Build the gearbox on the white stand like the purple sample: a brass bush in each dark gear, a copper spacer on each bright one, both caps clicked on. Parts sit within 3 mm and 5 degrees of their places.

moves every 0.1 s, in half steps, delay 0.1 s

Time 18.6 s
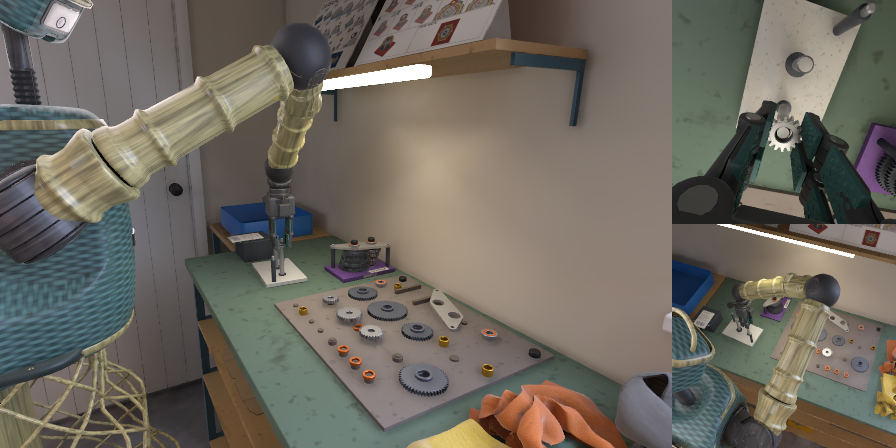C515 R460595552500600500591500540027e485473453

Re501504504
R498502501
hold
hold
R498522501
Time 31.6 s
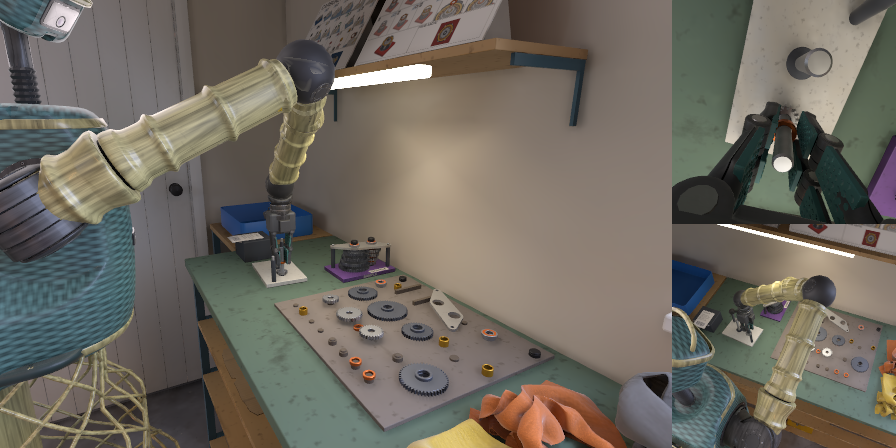C515 R460610552500600500591500541020e487481459

R498526501e503516510
R500514500
hold
R498502501
hold
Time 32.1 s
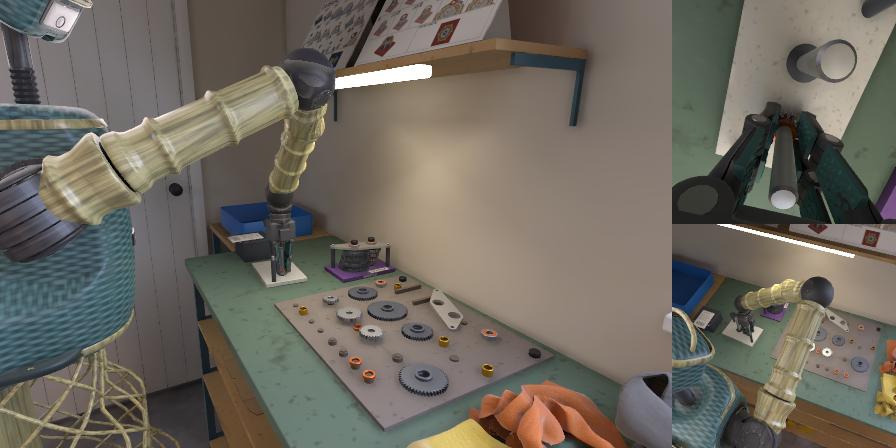C515 R460613552500600500591500541020e487483461

hold
R500502500500500500512
hold
hold
hold
R500486500
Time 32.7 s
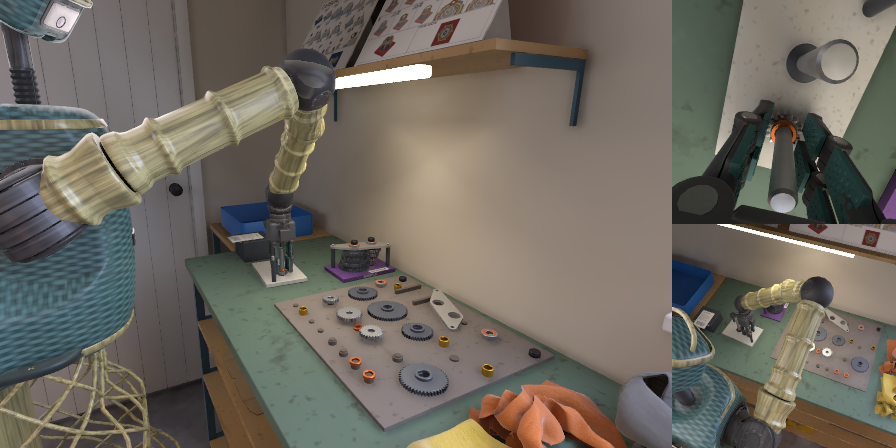C515 R460614552500600500591500541032e487483461

R500466500
R500440500e494470477
R500418500e492460468
R500412497e492458465
R501420494e493464467
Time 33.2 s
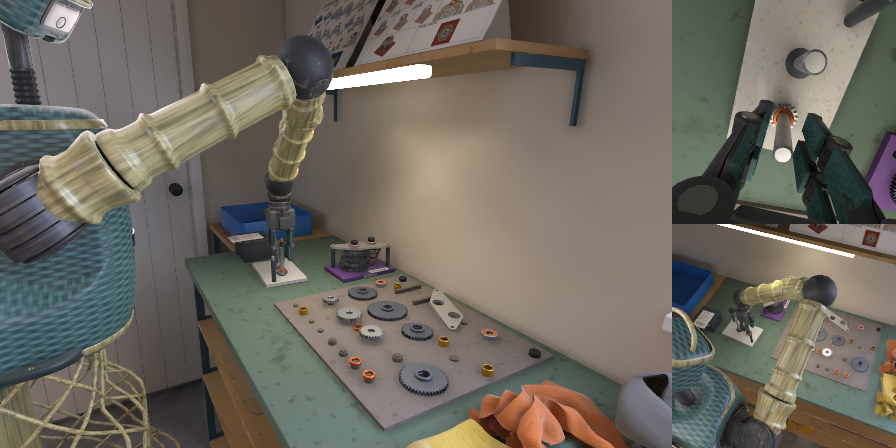C515 R460599552500600500591500541032e485474454

R506442482500500500503e498472463
R514468460e503478451
R519486435e511484437
R526496414e515488420
R531502405e516490412
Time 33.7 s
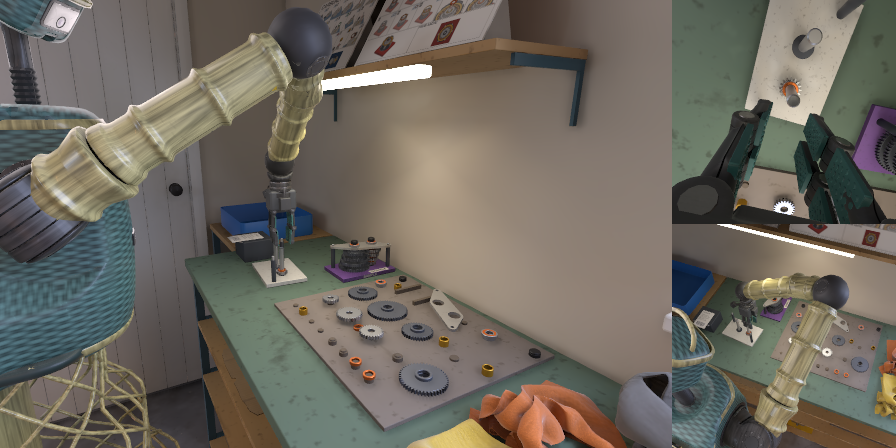C515 R463588544501600500591499541035e486468443

R531504402e513492409
R531504402e512494407
R530506401e509498407
R531514402e506502410
R531524405e506508412
